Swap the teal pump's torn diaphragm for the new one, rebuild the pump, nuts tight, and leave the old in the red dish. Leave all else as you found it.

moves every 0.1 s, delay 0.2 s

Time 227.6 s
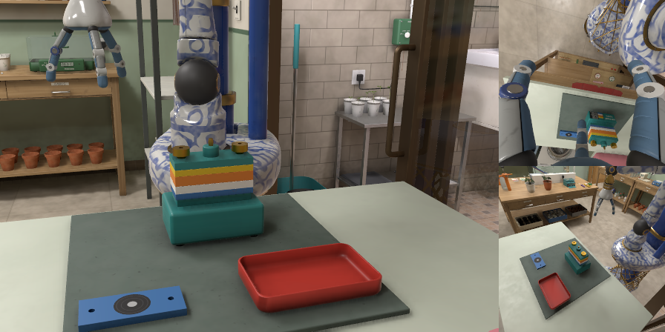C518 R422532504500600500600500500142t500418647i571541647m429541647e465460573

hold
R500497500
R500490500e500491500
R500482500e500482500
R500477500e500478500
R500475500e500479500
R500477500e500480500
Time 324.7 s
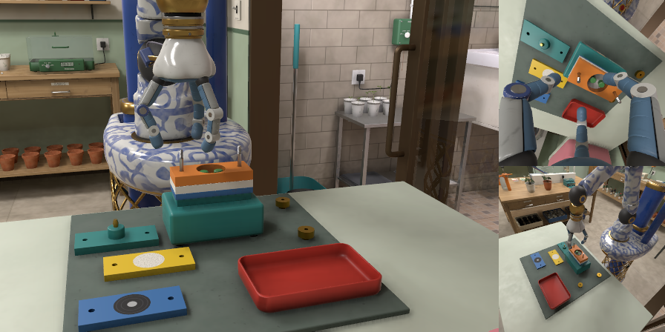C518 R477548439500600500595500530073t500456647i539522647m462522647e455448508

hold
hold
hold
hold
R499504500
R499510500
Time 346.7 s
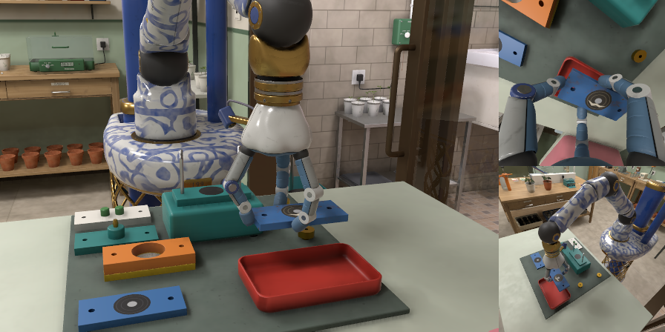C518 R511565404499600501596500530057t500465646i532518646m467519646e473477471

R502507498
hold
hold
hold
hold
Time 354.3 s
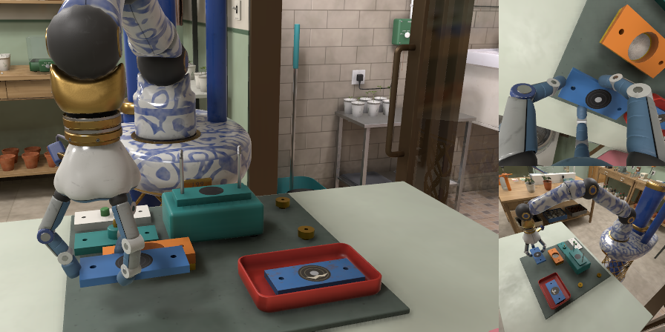C518 R460568384500600500596500529057t500465646i532518646m468519646e450487461

R516464545
R517469549
R518474552
R519478554
R520483555
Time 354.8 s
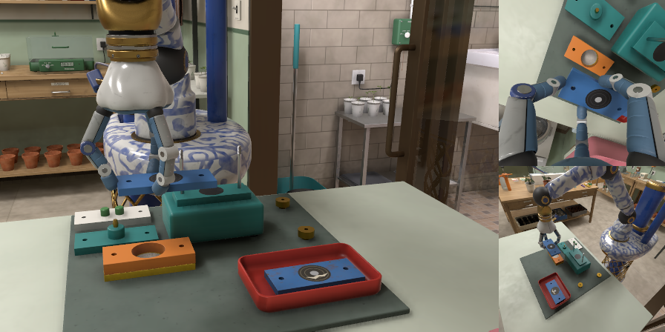C518 R467550407500600499596500529057t500465646i532518646m468519646e451463481

R519487554
R517494548
R514501539501499500500
R509506525i482492494m519492494
R504508512
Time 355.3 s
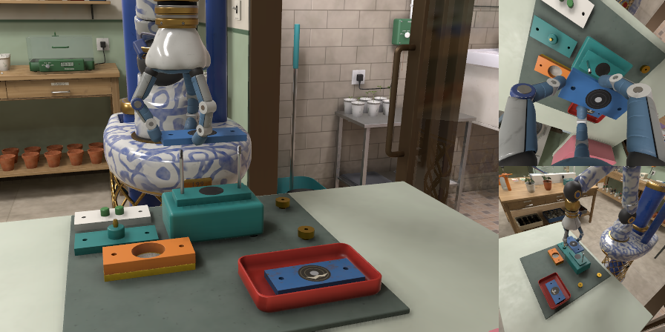C518 R476543435500600499596501529057t500465646i532518646m468519646e454449505

R501506504
R501502501501500500500
hold
hold
hold
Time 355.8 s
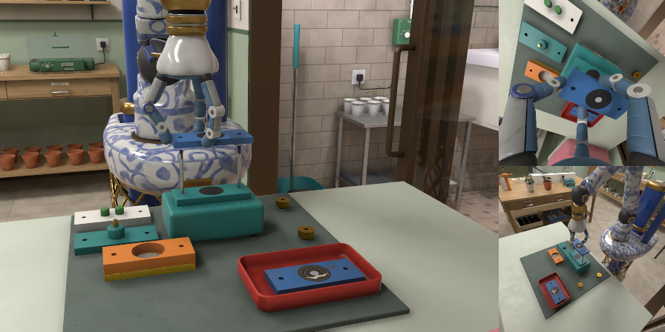C518 R478546440500600500596500530057t500465646i532519646m468519646e455447510

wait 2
R499502499500501499500
R499504499
R499505500499501499500
R499505500
R500506500i481493494m519491494
R500506500
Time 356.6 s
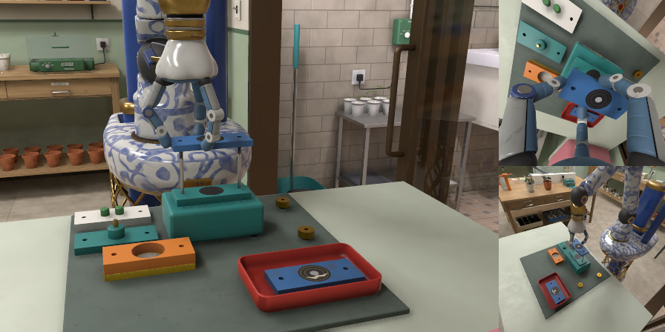C518 R478547440501600499596499528057t500465646i532519646m468519646e454448509

hold
hold
hold
R501501501498500502500
R501502502496500503500
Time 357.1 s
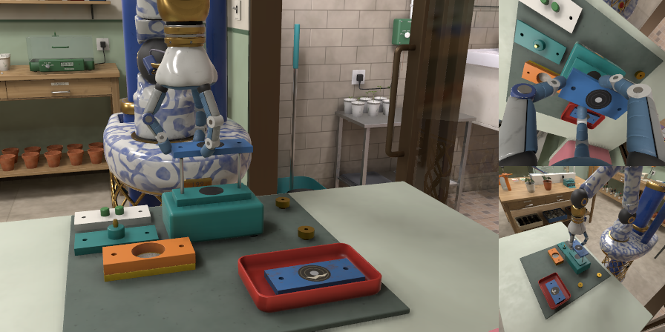C518 R478550440501600499596499528057t500465646i532519646m468519646e454448508

R501503502497500502500
R500504501
R500506501
R500506501
R500504500
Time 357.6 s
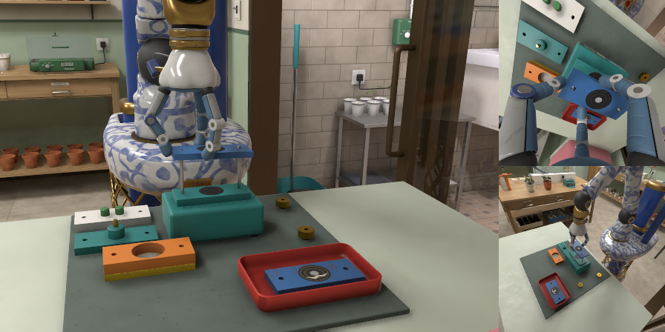C518 R478551440498600495596503528057t500465646i532519646m468519646e455447510

hold
hold
hold
R500503500
R499508499502500499500
R499512498503500498500
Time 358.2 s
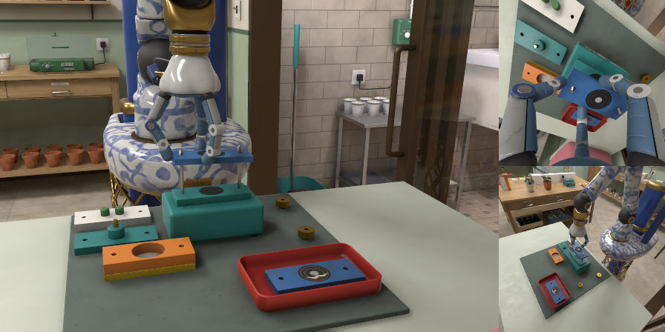C518 R478553440498600495596503528057t500465646i532519646m468519646e455448509

R499514498503500498500
R500514499
R500514500
R500514500
R500513500
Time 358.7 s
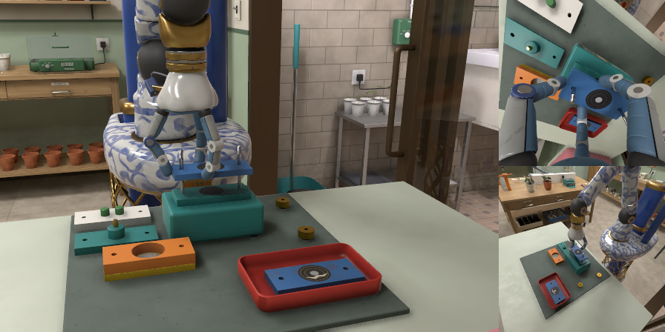C518 R478559440500600499596500529057t500465646i532519646m468519646e455450503

R500510500m520492493
R500506500
R500504500
R500503500t500509498i485494496m515494496
Rt500503499i495498499m505498499
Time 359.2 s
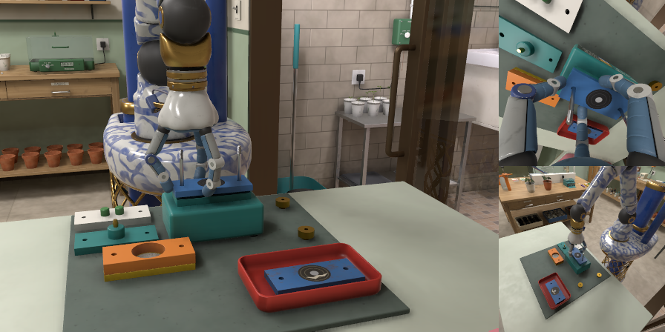C518 R478566440500600499596500529057t500465646i532519646m468520646e455451499

Rt500499500i501500500m499500500
Rt500499500i501501500m499500500
Rt500498500i501501500m499501500
Rt500498500i501501500m498501500
Rt500493500i504503500m496503500
Ri505503500m495502500
Ri504502500m497501500
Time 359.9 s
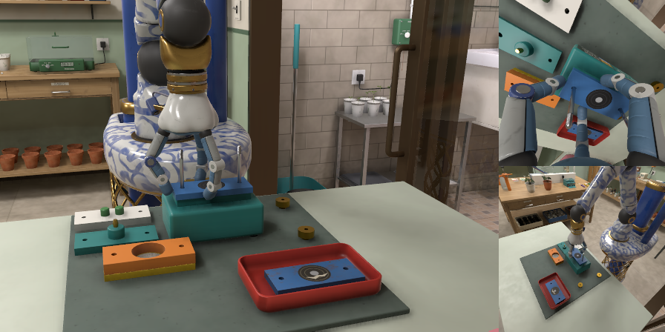C518 R478566440500600499596500529063t500463646i535520646m466521646e455452499

R500499500i501500500
R500494500
R500487500
R500479501
R499471501
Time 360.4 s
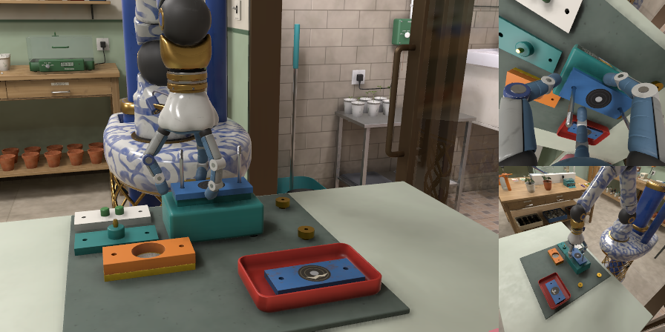C518 R478565440500600499596500529072t500457646i538523646m462522646e455451500

R497467501
R493467501
R481472504
R467479508501499500500
R455490511
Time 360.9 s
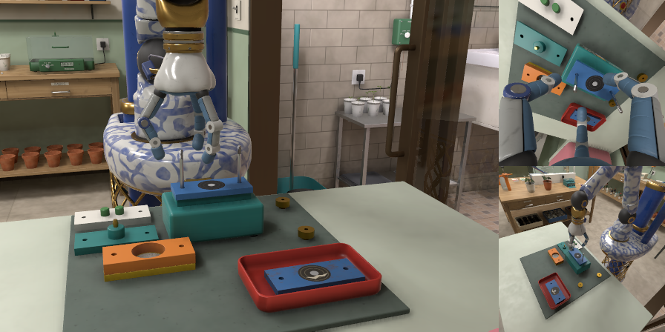C518 R477552440500600499596500529072t500457646i538522646m462522646e454448509

R447501512
R446515513
R449528512
R457539510
R466546508
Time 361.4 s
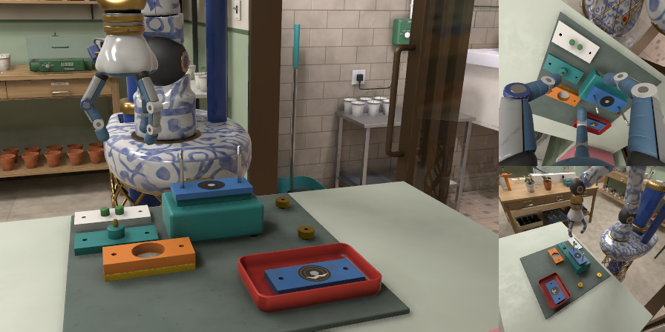C518 R452547446501600499596499529072t500457646i538522646m462522646e450445517

R478546506
R488540503500500502500
R495529501
R499518501
R500508500
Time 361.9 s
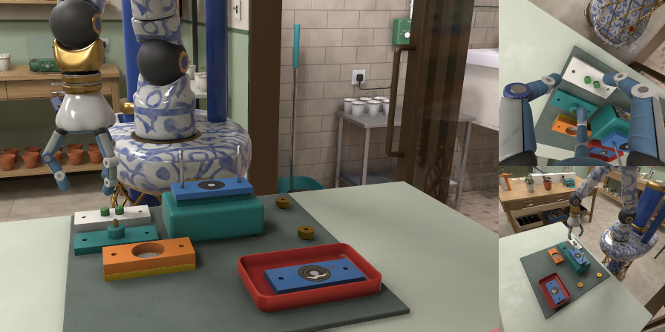C518 R436570449501600500596499530072t500457646i538522646m462522646e444449505

hold
hold
hold
hold
R500504500
R500510500
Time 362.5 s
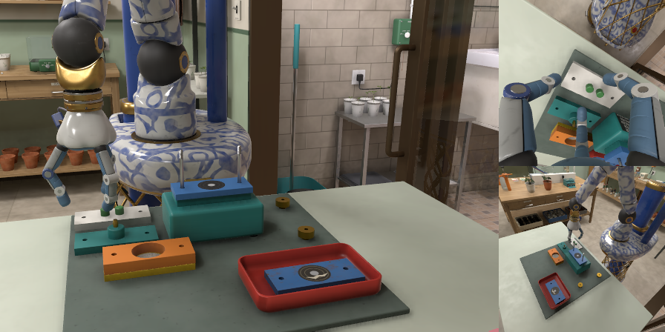C518 R435575449500600500596500530072t500457646i538522646m462522646e443451502

R500515500
R500518500
R500514500
R500508500t500502500i498499500m502498500
R500504500t500504500i496497500m504497500
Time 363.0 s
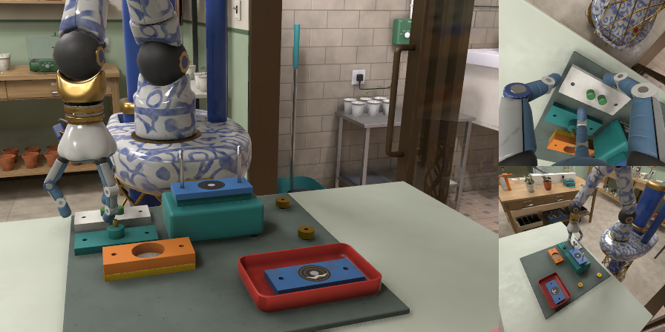C518 R435581449500600500596500530072t500457646i538522646m462522646e441453497

Rt500504500
Rt500505500i496498500m504498500
Rt500504500i496498500m504498500
Rt500504500i496498500m504498500
Rt500502500
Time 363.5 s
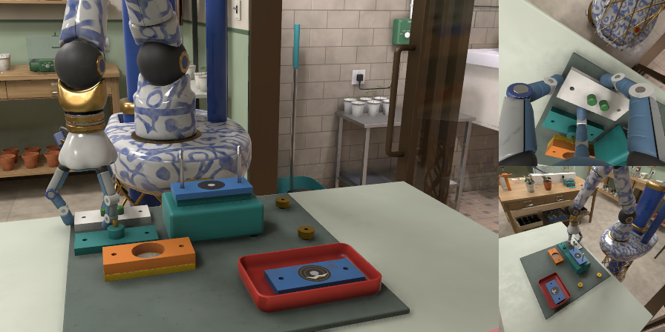C518 R435584449500600500596500530063t500461646i534520646m465520646e441454496

Rt500507499i491495498m510494498
Rt500513496i484491495m517490494
Rt500515496i482490494m519489494
hold
Rt500513496
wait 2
R500498500
R500496500
R500493500
R500490500
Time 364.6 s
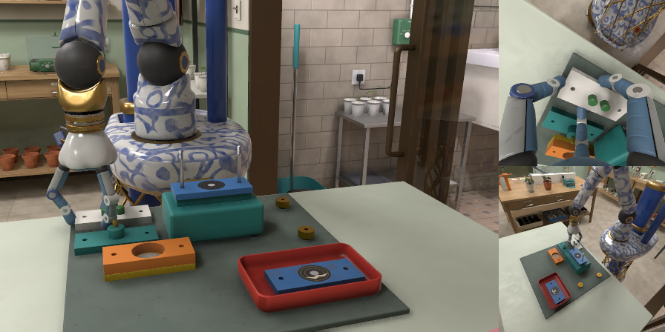C518 R435583449500600500596500530057t500464646i532518646m467519646e441454496

R500488500
R500487500
R500488500
R500490500
R500495500
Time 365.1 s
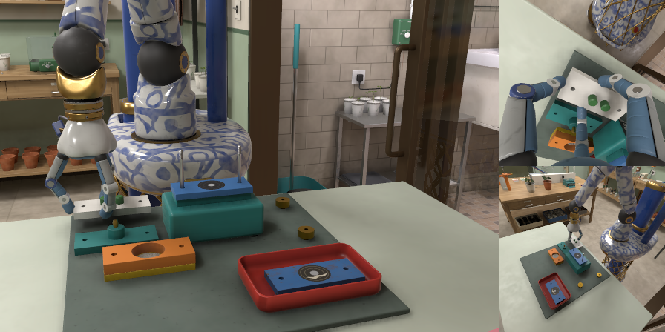C518 R435578449500600500596500530057t500464646i532518646m467519646e442452500

hold
hold
R500493500
R501484500500500499500
R503472499
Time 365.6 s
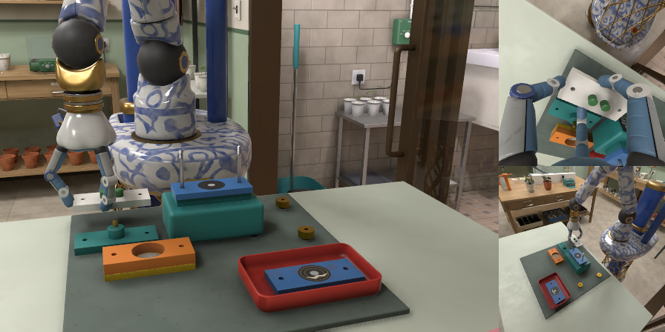C518 R435576449500600500596500530057t500464646i532518646m467519646e443451502

R506462498
R515453497
R525449495
R536454492
R546464489
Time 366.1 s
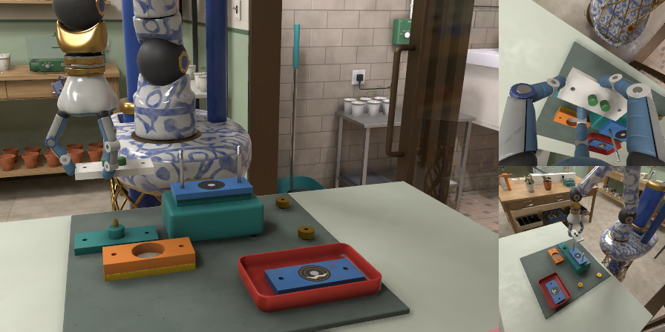C518 R438559449500600500596500529057t500464646i532518646m467519646e447447513

R554478487
R558490486
R553500488i482492494m518490494
R543506490
R528509493
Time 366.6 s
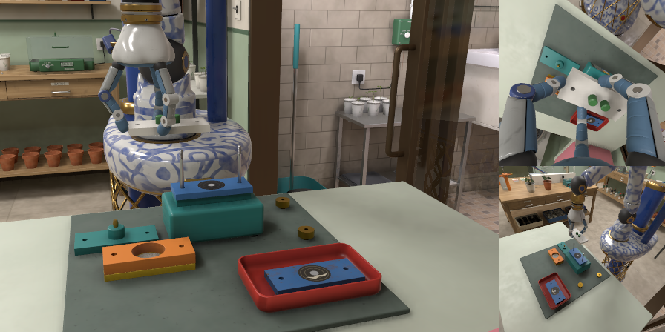C518 R464542443499600500596501529057t500464646i532518646m467519646e453446516

R515509497500499499500
R506505499
hold
hold
hold
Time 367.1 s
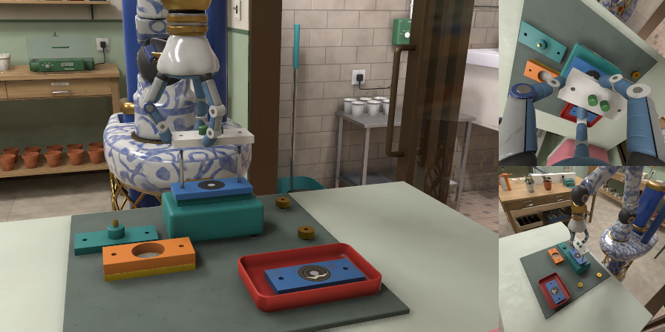C518 R478546440500600500595500530057t500465646i532519646m467519646e455447510

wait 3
R499502499
R499505499501500500500
R499506500
R500505500
R500505500
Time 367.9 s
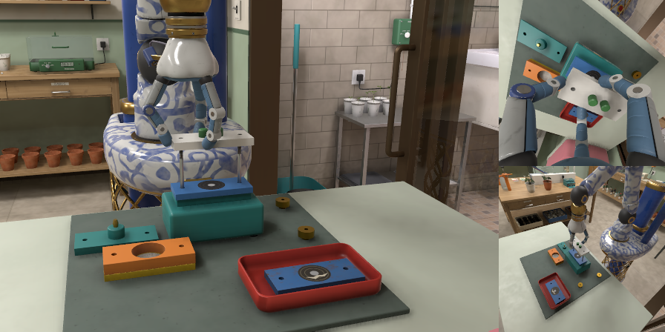C518 R478547440500600500595500530057t500465646i532519646m467519646e454448509

R500505500t500511497m519491494
R500503500
hold
hold
R500501501497500501500
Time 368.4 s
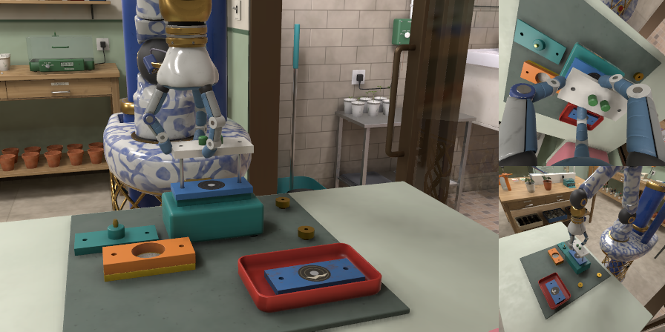C518 R478550440500600501595500530057t500465646i532519646m467519646e455448507

R501502502495500503500
R501502502
R500504501
R500506500
R500506501
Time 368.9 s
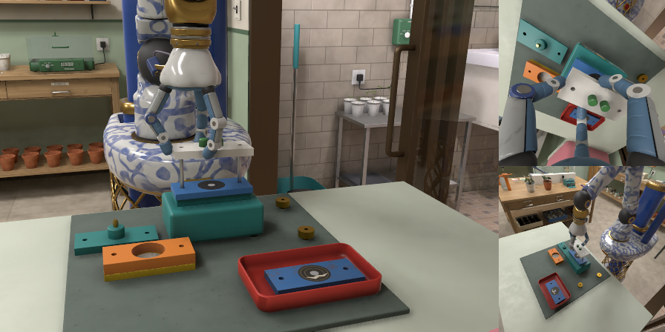C518 R478551441497600496595504530057t500464646i532519646m467519646e455448509

hold
hold
hold
R500504500501500499500
R500508499502500499500
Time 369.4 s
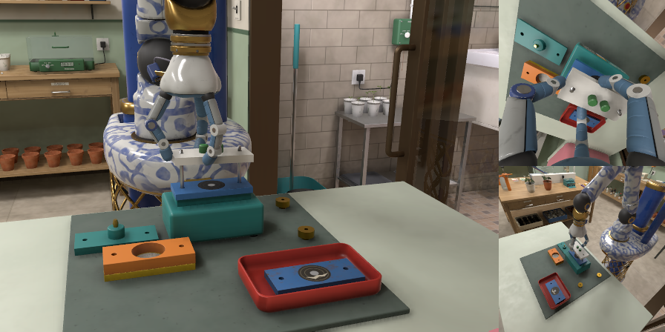C518 R478553441498600496595503530057t500464646i531519646m467519646e455448508

R499510499503500498500
R499511499503500498500
R499511499
R500510499
R500509500
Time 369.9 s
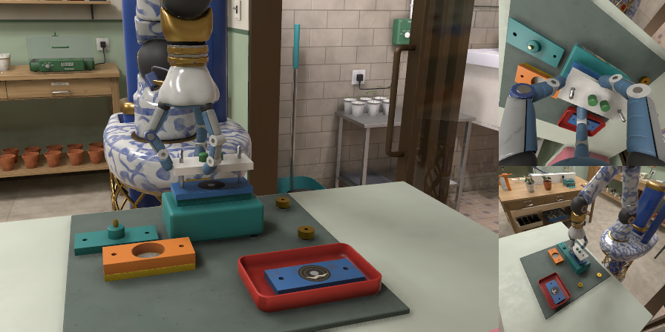C518 R478557440500600500595500530057t500464646i532519646m467519646e455450504

R500509500
R500508500
R500506500
R500504500
R500503500t500509498i487494496m515494496
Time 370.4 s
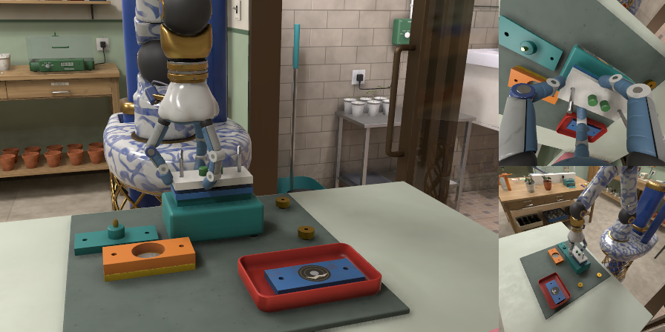C518 R478563440500600501595500530057t500464646i532519646m467519646e455451501

Rt500503499i495498499m505498499
Rt500499500i501500500m499500500
Rt500499500i501500500m499500500
Rt500498500i501501500m499501500
Rt500498500i501501500m498501500
Rt500494500i504503500m496503500
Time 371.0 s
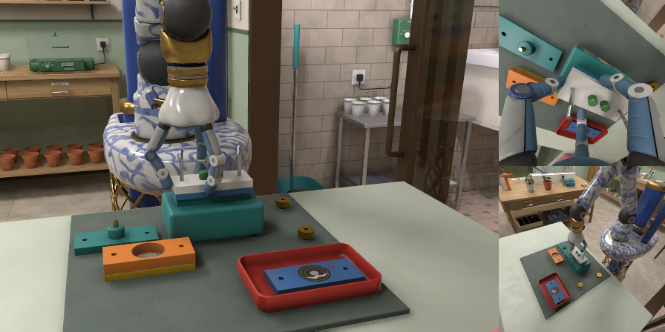C518 R478564440500600500595500530062t500462646i534520646m465520646e455451500

Ri504503500
Ri504502500m498502500
R500499500
R500493500
R500485500
R500475501t500499501
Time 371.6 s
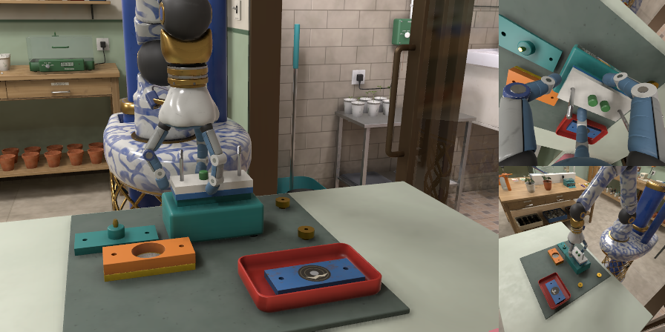C518 R478564440500600500595500530071t500457646i538522646m462522646e455451500

R499467500
R497464496
R493465489i500500501
R485473477
R477485467
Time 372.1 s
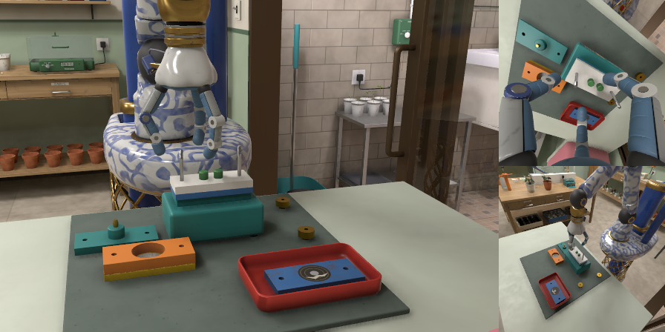C518 R477548439500600500595500530072t500456647i538522646m462522646e454448507

R472503459
R470519455
R472537459499501500500
R477549467
R485552478
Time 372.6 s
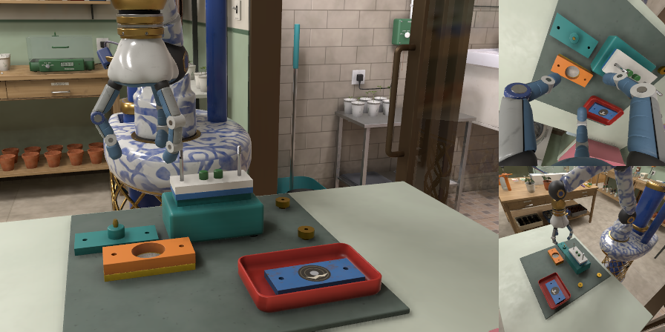C518 R464548419500600501595499530072t500456647i538522647m462522646e451454495

R492548488
R497535495
R499522499
R500511500
hold
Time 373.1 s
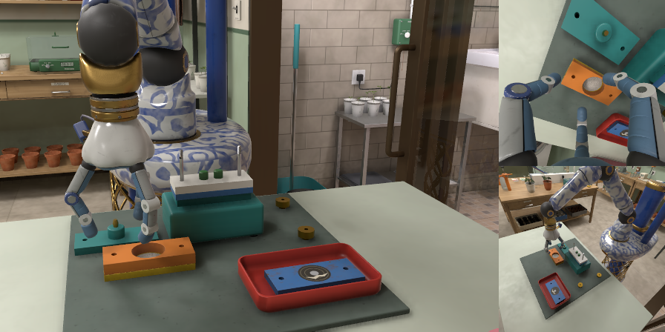C518 R458571410500600501596499529072t500456647i538522647m462522646e447465479

hold
hold
hold
R499504500
R499510500
R500516500
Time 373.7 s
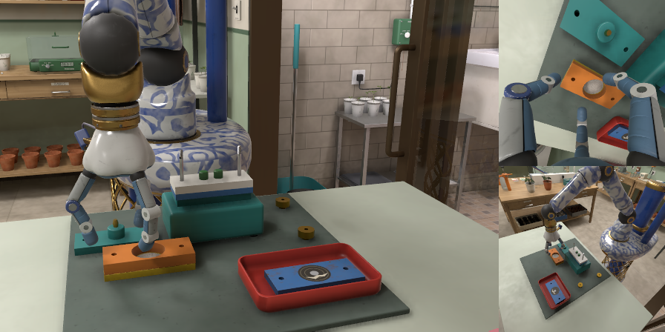C518 R458573410500600500596500529072t500456647i538522647m462522646e448466478

R501518500
R500514500
R500509501t500503500i497498500m502498501
R500504501t500506500i495497500m504497501
hold
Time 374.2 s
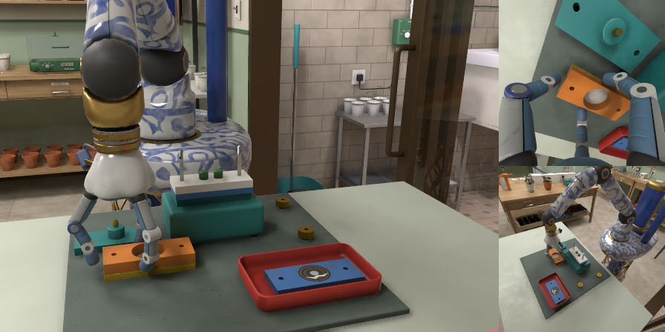C518 R458581410500600500596500530072t500456647i538522647m462522646e447469474

Rt500506500i495497500m505497500
Rt500505500i496497500m505497500
Rt500506498i493496498m508496498
Rt500511496i486492495m514492495
Rt500515495i481489493m520489493
Rm519489493
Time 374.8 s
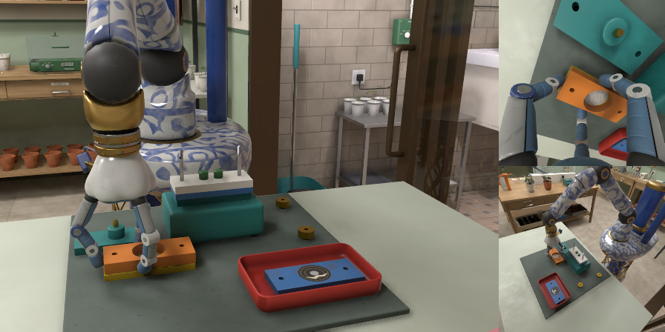C518 R458581410500600500596500529061t500462647i533519647m466519647e447470474

hold
Rm518490494
Ri482491494
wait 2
R500498500
R500496500
R500493500
R500490500
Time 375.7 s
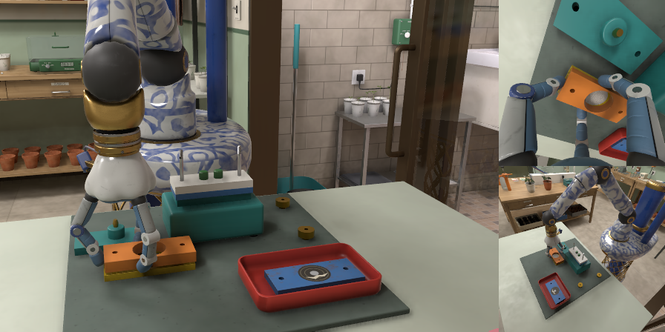C518 R458581410500600500596500530058t500464646i532518646m467519646e447470474

R500488500
R500487500
R500488500
R500490500
R500494500
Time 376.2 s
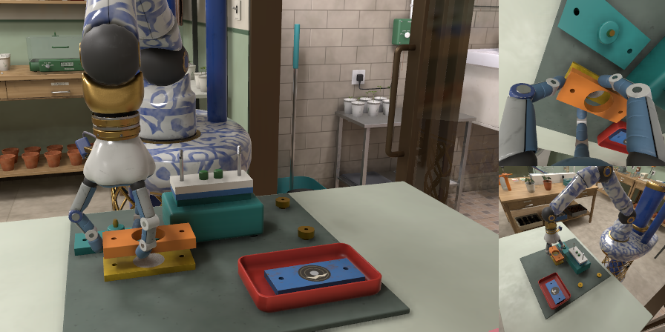C518 R458576410500600500596500529058t500464646i532518646m467519646e447467476

hold
hold
R500493500i481492494
R500483501
R503469504
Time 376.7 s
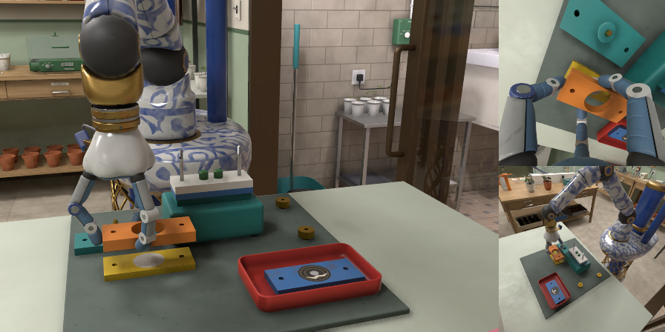C518 R458573410500600500596500529058t500464646i532518646m467519646e447466477

R506456509
R513449519
R520448529
R528457540
R532470547
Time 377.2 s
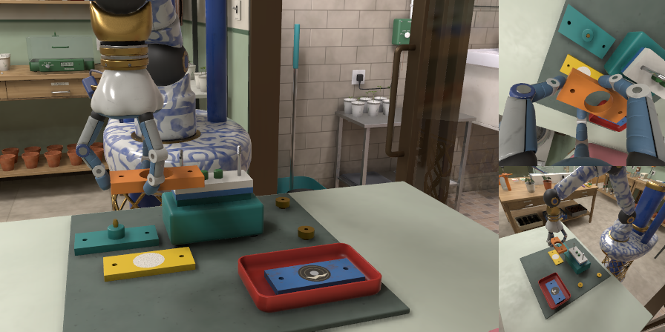C518 R462552416500600499596500529058t500464646i532519646m467519646e449458488

R531487545
R527502539
R517510525
R508512512
R502508504
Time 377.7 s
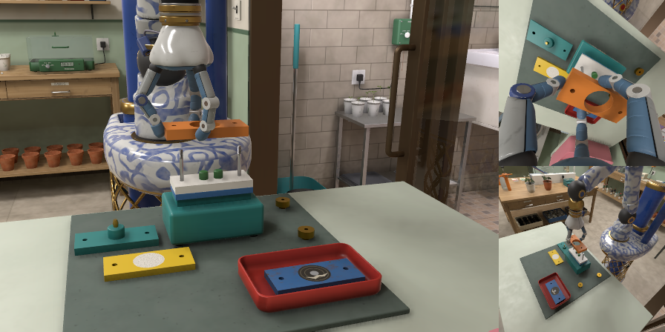C518 R477543438500600499596500529058t500464646i532519646m467519646e454448509

R501503501
hold
hold
hold
Rt500513497m519491494
hold
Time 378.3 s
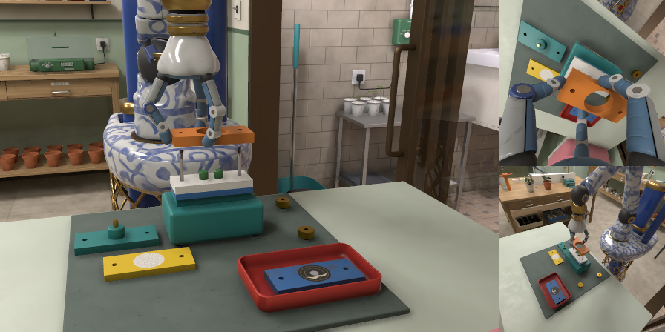C518 R478546440500600500596500529057t500464646i532519646m467519646e455447510

hold
R499502500501500500500
R499505500
R499505499501500500500
R500505500
R500505500
R500505500
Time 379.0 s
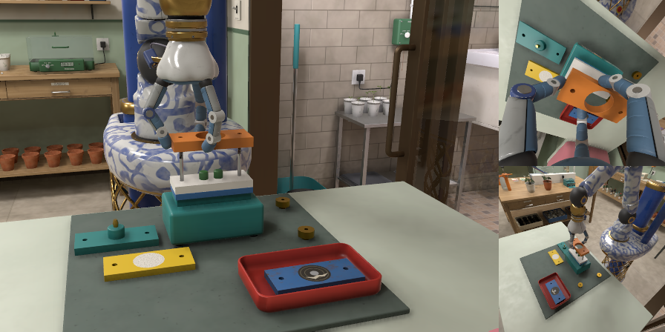C518 R478548440500600501596500529057t500464646i532519646m467519646e455448508

R500503500
R500501500
hold
hold
R500501501498500502500
R501502502495499503500
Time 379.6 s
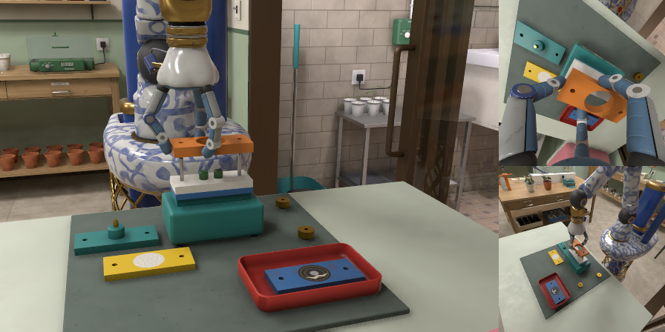C518 R478550440500600501596500529057t500464646i532519646m467519646e455448507

R501503503
R500504502499500501500
R500506501
R500506501
hold
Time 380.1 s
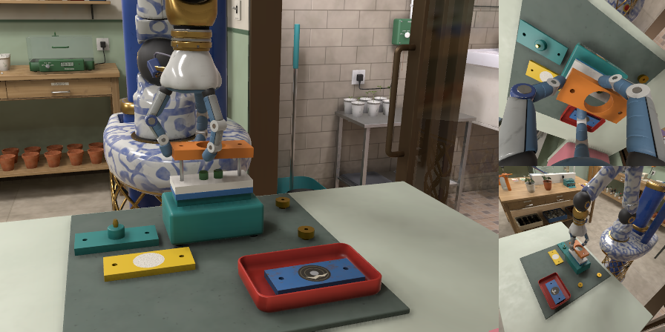C518 R478552441497600497595504530057t500464646i531519646m467519646e455448509

R500501501
hold
Rm520492494
R500501501
R500504500501500499500
R500508499502500498500
R499510499503501498500
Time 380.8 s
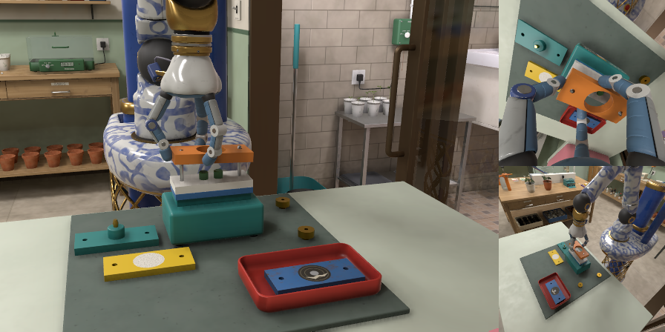C518 R478553441497600497595504530058t500464646i531519646m467519646e455448508

R499509499503501498500
R500508499
R500508499
R500507500
R500506500
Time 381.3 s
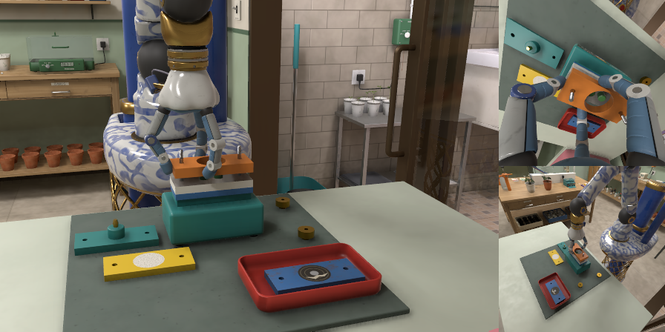C518 R478558440500600501596500529057t500465646i532519646m467519646e455450503

R500504500
R500503500t500509497i485493495m515493496
Rt500503499i495498499m505498499
R500500500501499500500t500499500i501500500m499500500
Rt500499500i501501500m499501500
